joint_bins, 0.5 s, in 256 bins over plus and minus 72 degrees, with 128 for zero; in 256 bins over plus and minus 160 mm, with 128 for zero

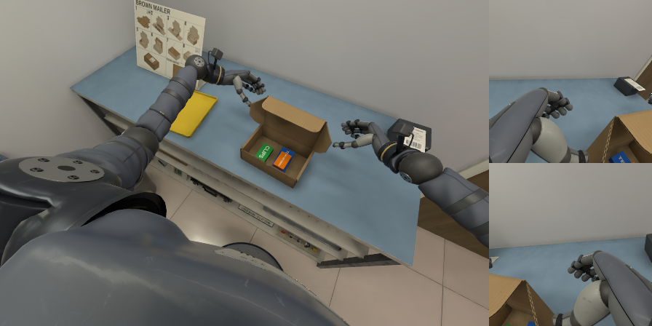R joints 54 49 -75 102 39 -23 94, 588 -84 973, 9 79 -60, 99 -11 2, 70, tips 15 4 124, 21 90 126, 4 89 125, -12 90 122, -28 91 109. L joints 36 34 -15 67 90 -66 0, 632 240 972, -13 -79 -61, -98 18 -2, 70, tips 15 -4 125, 21 -90 125, 4 -89 126, -12 -90 122, -27 -91 108. Torso joints 758. Base. Head 26 60. Camera 110 29 1453, 45 22 -87, 44 -90 0

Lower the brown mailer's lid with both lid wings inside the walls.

124 126 129 133 116 129 135 162 128 131 128 128 125 128 128 123 128 128 124 128 128 124 128 120 129 131 139 131 129 128 158 128 125 128 128 133 129 128 132 128 128 132 128 127 133 128 127 128 128 128 128 128
